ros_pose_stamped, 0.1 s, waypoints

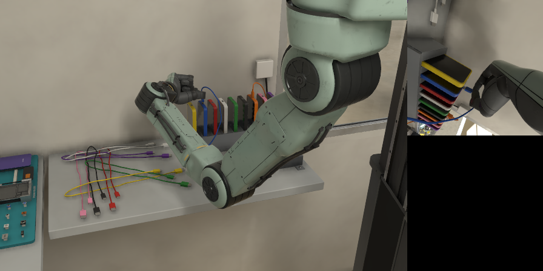R 259 -681 1042, -87 -45 -20, 47 -88 -6, 0, tips 23 50 129, 25 63 131, 8 54 75, -14 51 67. Camera 285 672 1612, -2 -88 -47, -100 2 -1
pose: {position: {x: 0.2590, y: -0.6808, z: 1.0424}, orientation: {x: 0.748, y: 0.204, z: -0.618, w: 0.129}}
gripper: {position: 0.0000}
thumb: {thumb_x: 0.0225, thumb_y: 0.0497, thumb_z: 0.1294}
index: {index_x: 0.0250, index_y: 0.0628, index_z: 0.1314}
middle: {middle_x: 0.0084, middle_y: 0.0540, middle_z: 0.0752}
ring: {ring_x: -0.0136, ring_y: 0.0515, ring_z: 0.0674}

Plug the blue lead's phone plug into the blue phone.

pose: {position: {x: 0.2580, y: -0.6816, z: 1.0472}, orientation: {x: 0.746, y: 0.205, z: -0.621, w: 0.126}}
thumb: {thumb_x: 0.0277, thumb_y: 0.0792, thumb_z: 0.1065}
index: {index_x: 0.0320, index_y: 0.0347, index_z: 0.1074}
middle: {middle_x: 0.0084, middle_y: 0.0542, middle_z: 0.0748}
ring: {ring_x: -0.0136, ring_y: 0.0514, ring_z: 0.0675}
